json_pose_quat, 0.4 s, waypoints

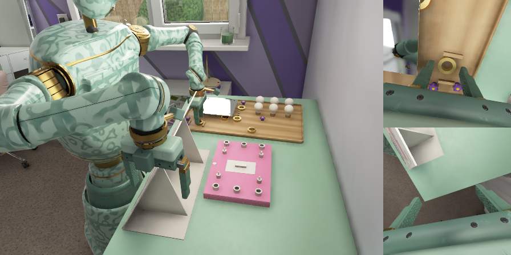R 509 -369 282, 0 1 -100, 100 3 0, 110. L 323 291 35, 1 0 -100, 7 -100 1, 52. Base. Camera 767 -731 700, -36 76 -54, 92 39 -7
{"right": {"position": [0.509, -0.369, 0.282], "rotation": [0.001, -0.696, -0.718, -0.003], "gripper": 0.110}, "left": {"position": [0.323, 0.291, 0.035], "rotation": [0.002, 0.999, 0.036, 0.003], "gripper": 0.052}, "base": [0.000, 0.000, 0.000]}

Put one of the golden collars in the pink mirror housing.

{"left": {"position": [0.323, 0.291, 0.019], "rotation": [0.003, 0.999, 0.037, 0.004]}}
